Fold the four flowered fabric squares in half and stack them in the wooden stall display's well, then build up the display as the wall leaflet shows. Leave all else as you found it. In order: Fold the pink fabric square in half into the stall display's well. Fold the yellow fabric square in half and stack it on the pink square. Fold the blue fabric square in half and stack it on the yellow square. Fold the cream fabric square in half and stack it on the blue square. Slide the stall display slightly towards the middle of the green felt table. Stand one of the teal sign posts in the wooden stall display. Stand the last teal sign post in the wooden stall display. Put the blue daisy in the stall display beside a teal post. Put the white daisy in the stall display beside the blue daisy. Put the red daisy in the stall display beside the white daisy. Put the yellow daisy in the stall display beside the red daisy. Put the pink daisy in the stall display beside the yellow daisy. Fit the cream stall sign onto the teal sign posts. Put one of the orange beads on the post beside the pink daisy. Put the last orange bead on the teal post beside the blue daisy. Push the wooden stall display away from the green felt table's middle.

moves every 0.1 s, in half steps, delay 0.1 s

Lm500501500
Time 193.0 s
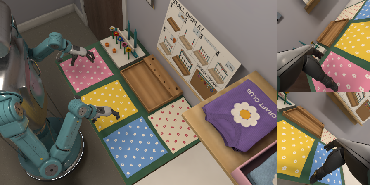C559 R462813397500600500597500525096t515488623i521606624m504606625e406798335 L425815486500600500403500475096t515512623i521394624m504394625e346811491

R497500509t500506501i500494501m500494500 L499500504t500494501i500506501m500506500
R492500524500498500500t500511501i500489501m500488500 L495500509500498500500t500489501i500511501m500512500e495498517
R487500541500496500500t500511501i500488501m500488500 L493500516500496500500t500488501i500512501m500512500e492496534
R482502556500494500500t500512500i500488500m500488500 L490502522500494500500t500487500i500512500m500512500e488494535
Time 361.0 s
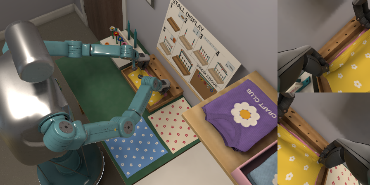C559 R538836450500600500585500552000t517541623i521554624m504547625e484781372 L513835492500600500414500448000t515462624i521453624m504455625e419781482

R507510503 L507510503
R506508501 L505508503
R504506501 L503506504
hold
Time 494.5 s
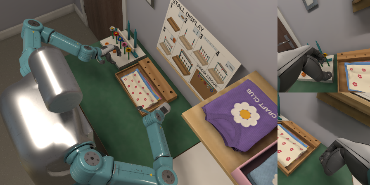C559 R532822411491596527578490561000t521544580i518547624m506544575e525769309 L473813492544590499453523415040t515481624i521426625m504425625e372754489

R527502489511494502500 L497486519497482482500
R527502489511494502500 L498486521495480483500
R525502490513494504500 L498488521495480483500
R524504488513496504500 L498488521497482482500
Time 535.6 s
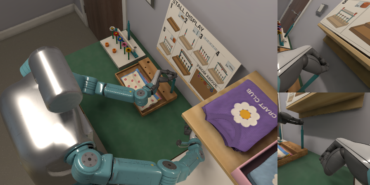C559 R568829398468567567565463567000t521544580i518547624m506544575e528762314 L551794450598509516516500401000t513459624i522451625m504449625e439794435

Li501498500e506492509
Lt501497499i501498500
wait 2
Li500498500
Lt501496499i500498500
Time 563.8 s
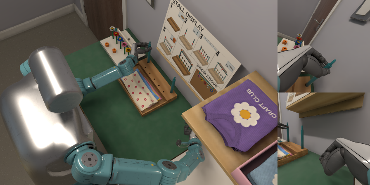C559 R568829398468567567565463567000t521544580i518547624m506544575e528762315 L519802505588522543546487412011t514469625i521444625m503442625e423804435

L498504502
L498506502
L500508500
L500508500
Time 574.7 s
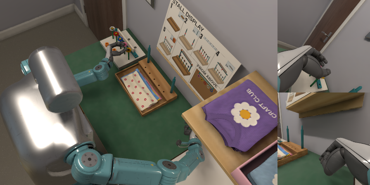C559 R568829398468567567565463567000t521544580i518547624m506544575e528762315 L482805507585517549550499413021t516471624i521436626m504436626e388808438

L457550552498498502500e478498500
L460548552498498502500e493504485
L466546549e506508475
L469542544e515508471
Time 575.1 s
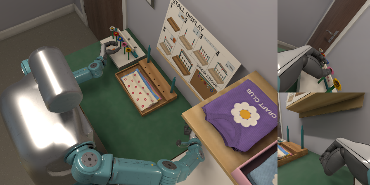C559 R568829398468567567565463567000t521544580i518547624m506544575e528762314 L473816518584519550551499414021t516471624i521436626m504436626e383808438

L474538535498498502500e518508476
L479532528e512504490
L488526522
L495520519
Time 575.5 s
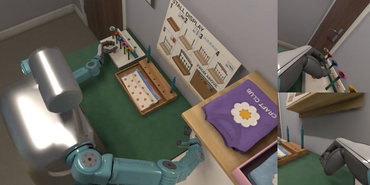C559 R568829398468567567565463567000t521544580i518547624m506544575e528762315 L468823525584520551552499415021t516471624i521436626m504436626e385809434

L505516517
L511512518
L513508516
L510506512
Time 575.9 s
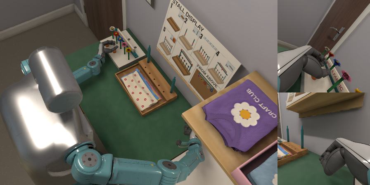C559 R568829398468567567565463567000t521544580i518547624m506544575e528762315 L469826529584520551552499415021t516471624i521436626m504436626e388809436

hold
hold
L500500500
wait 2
L505502503t500498499i500503499m500501499
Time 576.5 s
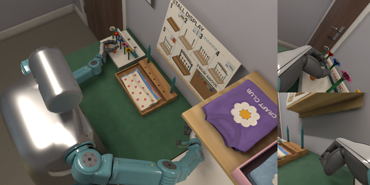C559 R568829398468567567565463567000t521544580i518547624m506544575e528762315 L470827530584520551552499415021t516471624i521436626m504436626e390809437

L509502506t500494499i499506499m500503499
L516504509502500500500t500499500i500502500m500501500
L520506511t500497499i500503499m500501499
L520506511t499501500i500498500m500500501
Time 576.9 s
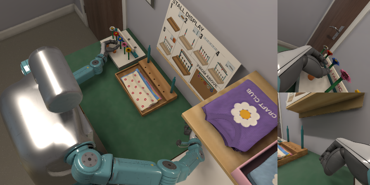C559 R568829398468567567565463567000t521544580i518547624m506544575e528762315 L472828531584519551552500415015t516468624i521439625m504437625e393809438

L516504511
L512504508t500502501m500500501
L509502505t500501501
L504502501
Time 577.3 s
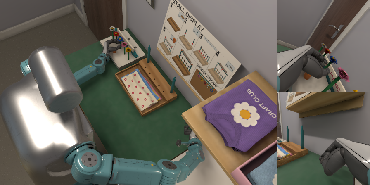C559 R568829398468567567565463567000t521544580i518547624m506544575e528762315 L476829533584519551552500415016t515469624i521438625m504437626e397808439

hold
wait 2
Lt500495500i500504500m500506499
hold
L498500500t500495500i500505500m500506500
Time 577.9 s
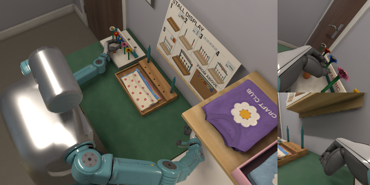C559 R568829398468567567565463567000t521544580i518547624m506544575e528762315 L476829533584519551552500415015t515468625i521438625m504439626e398808440

Lt500495500i500505500m500505500
Lt500495500i500505500m500505500
Lt500500499i500505500m501500500
Lt500496498i500502499m501502499
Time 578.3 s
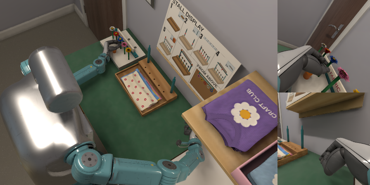C559 R568829398468567567565463567000t521544580i518547624m506544575e528762315 L476829533584519551552500415005t515464625i521444626m504445626e397808440

Lt501491497i500503498m500503498
hold
hold
hold
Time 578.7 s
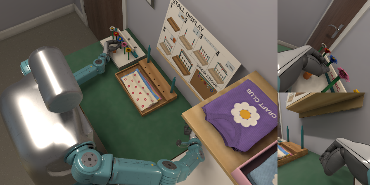C559 R568829398468567567565463567000t521544580i518547624m506544575e528762315 L476829533584520551552500415004t515463624i521444625m504445625e397808440

Lt500493498i499504499
Lm501503499
hold
hold
hold
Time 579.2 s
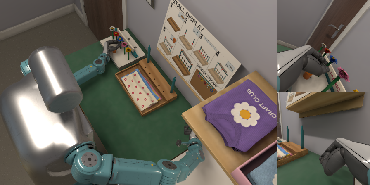C559 R568829398468567567565463567000t521544580i518547624m506544575e528762315 L476829533584519551552500415004t515463624i521444625m504444626e397808440

L500494500
L500486500
L500478500502500500500
L500472500
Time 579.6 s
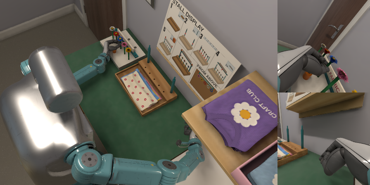C559 R568829398468567567565463567000t521544580i518547624m506544575e528762315 L476828533584520551552500415004t515463624i521444625m504444626e397808439

L498466498
L495460497
L491462494e486502492
L486470490e484502489
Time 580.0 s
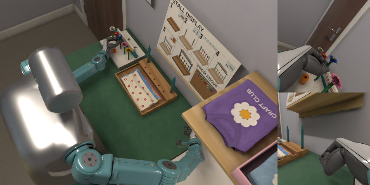C559 R568829398468567567565463567000t521544580i518547624m506544575e528762315 L475822533584519551552500415004t515463624i521444626m504445626e395808440

L481480485e479502487
L481488483
L481494483
L483496485
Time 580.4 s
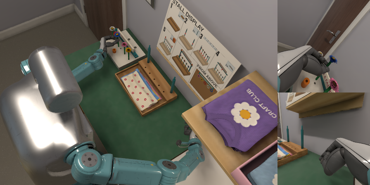C559 R568829398468567567565463567000t521544580i518547624m506544575e528762315 L472816531584519551552500415004t515463624i521444626m504445626e391809437

L485498486
L490500490
L495500495
hold
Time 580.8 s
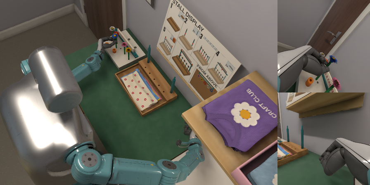C559 R568829398468567567565463567000t521544580i518547624m506544575e528762315 L468815527584519551552500415004t515463624i521444626m504445626e387809434

hold
L500500500
hold
L501500496500502500500
L506500489t501493498
L511498482500504500500
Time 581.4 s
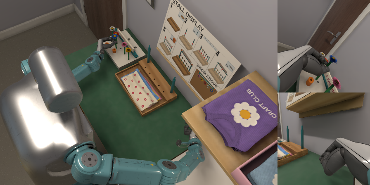C559 R568829398468567567565463567000t521544580i518547624m506544575e528762315 L469815527584519551552500414004t515463624i521444626m504445626e387809434

L515498473500506500500
L522498464500508500500
L527496457500508500500e498504486
L532496450502510500500e497504484
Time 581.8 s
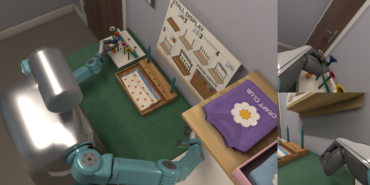C559 R568829398468567567565463567000t521544580i518547624m506544575e528762315 L472815520586519547548500412004t515463624i521444626m504445626e387810432

L536498441502514500500e498502480
L541498436500516500500e500502480
L545498435500518500500e503502483
L550498436500518500500e506502489
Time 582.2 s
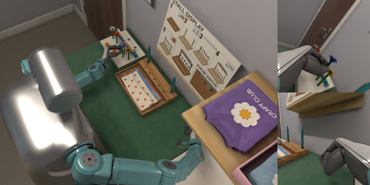C559 R568829398468567567565463567000t521544580i518547624m506544575e528762315 L481814507590519538539501408004t515463624i521444626m504445626e387810428

L554500438502518500500e509502492
L554498438502520500500e511502494
L554500440500520502500e513502496
L554500440500518502500e517502495
